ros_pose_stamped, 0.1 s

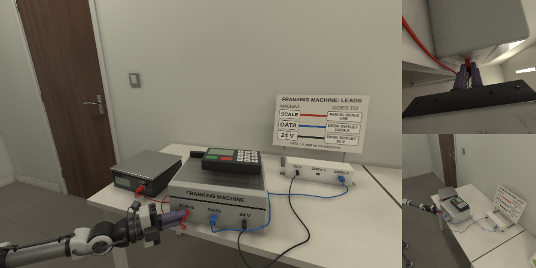R 695 -201 42, 64 -77 1, 0 2 100, 11. Base. Camera 272 -438 455, 89 35 -30, 36 -93 -2
pose: {position: {x: 0.6947, y: -0.2012, z: 0.0418}, orientation: {x: 0.659, y: 0.243, z: 0.240, w: 0.670}}
gripper: {position: 0.0107}
base: {forward: 0.0000, left: 0.0000, turn_left: 0.000}

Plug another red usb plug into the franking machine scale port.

pose: {position: {x: 0.6946, y: -0.2014, z: 0.0418}, orientation: {x: 0.659, y: 0.242, z: 0.239, w: 0.670}}
gripper: {position: 0.0255}
base: {forward: 0.0003, left: -0.0001, turn_left: 0.000}
